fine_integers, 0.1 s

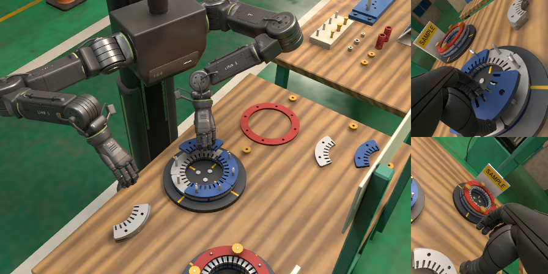R 454 -360 237, 0 0 -100, 96 29 0, 54, tips 13 6 105, 17 73 105, 4 72 106, -11 72 102, -23 75 92. L 360 -55 87, 0 1 -100, -87 49 0, 41, tips 12 -13 104, 18 -66 105, 3 -66 106, -10 -69 102, -23 -61 92. Base. Camera 1207 -614 1172, -57 39 -72, 57 82 -1
45407,-35998,23660,-18664,-25244,23,5413,1254,574,10464,1720,7254,10550,372,7240,10573,-1078,7235,10197,-2336,7481,9181,36015,-5538,8696,-15789,27118,80,4052,1198,-1280,10450,1786,-6582,10528,292,-6603,10566,-1050,-6885,10235,-2347,-6096,9163,0,0,0

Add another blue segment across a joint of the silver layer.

45388,-35987,23671,-18668,-25249,26,5417,1257,549,10463,1719,7321,10547,376,7301,10577,-1075,7252,10198,-2291,7401,9187,35954,-5523,8040,-15790,27110,69,2597,1224,-3980,9755,1774,-4991,10222,318,-5611,10333,-1052,-6561,10208,-2338,-6170,9163,-2,-1,0
